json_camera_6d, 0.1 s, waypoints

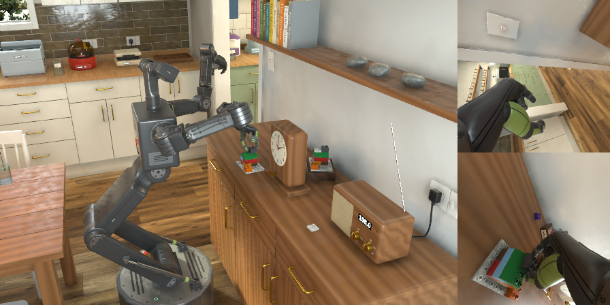R 112 -19 1982, 18 98 -11, 94 -14 30, 18, tips 15 23 124, 15 67 125, 7 45 63, -10 43 56, -22 42 51. L -66 -472 2460, -25 49 83, -91 18 -38, 26, tips 15 -18 124, 15 -75 126, 7 -43 74, -10 -40 66, -22 -39 59. Base. Camera 888, -2 -91 -41
{"right": {"position": [0.112, -0.019, 1.982], "rotation": [-0.273, 0.158, 0.949, 0.945, -0.142, 0.295], "gripper": 0.018, "thumb": [0.015, 0.023, 0.124], "index": [0.015, 0.067, 0.125], "middle": [0.007, 0.045, 0.063], "ring": [-0.010, 0.043, 0.056], "little": [-0.022, 0.042, 0.051]}, "left": {"position": [-0.066, -0.472, 2.460], "rotation": [0.337, 0.850, -0.404, -0.908, 0.180, -0.377], "gripper": 0.026, "thumb": [0.015, -0.018, 0.124], "index": [0.015, -0.075, 0.126], "middle": [0.007, -0.043, 0.074], "ring": [-0.010, -0.040, 0.066], "little": [-0.022, -0.039, 0.059]}, "base": [0.000, 0.000, 0.000]}

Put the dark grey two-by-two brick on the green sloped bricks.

{"right": {"position": [0.110, -0.034, 1.976], "rotation": [-0.272, 0.157, 0.949, 0.945, -0.142, 0.295], "gripper": 0.027, "thumb": [0.015, 0.016, 0.124], "index": [0.015, 0.074, 0.125], "middle": [0.007, 0.044, 0.069], "ring": [-0.010, 0.042, 0.057], "little": [-0.021, 0.039, 0.054]}, "left": {"position": [-0.066, -0.472, 2.460], "rotation": [0.337, 0.854, -0.397, -0.908, 0.183, -0.377], "gripper": 0.026, "thumb": [0.015, -0.018, 0.124], "index": [0.015, -0.075, 0.126], "middle": [0.007, -0.043, 0.074], "ring": [-0.010, -0.040, 0.066], "little": [-0.021, -0.039, 0.059]}, "base": [0.000, 0.000, 0.001]}
